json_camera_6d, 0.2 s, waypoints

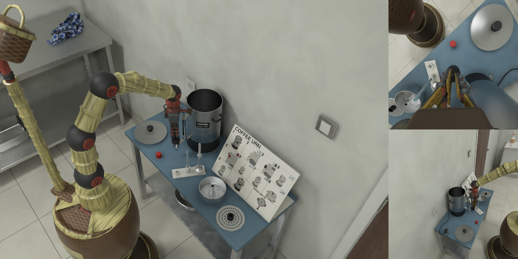R -102 21 1876, 0 70 72, -2 -72 70, 9. Base. Camera 1557, 0 -69 -72
{"arm": {"position": [-0.102, 0.021, 1.876], "rotation": [-1.000, 0.014, -0.012, -0.018, -0.717, 0.697], "gripper": 0.009}, "base": [0.000, 0.000, 0.000]}

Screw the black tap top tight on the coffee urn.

{"arm": {"position": [-0.101, 0.022, 1.875], "rotation": [-0.883, -0.331, 0.332, 0.469, -0.634, 0.615], "gripper": 0.000}, "base": [0.000, 0.000, 0.000]}
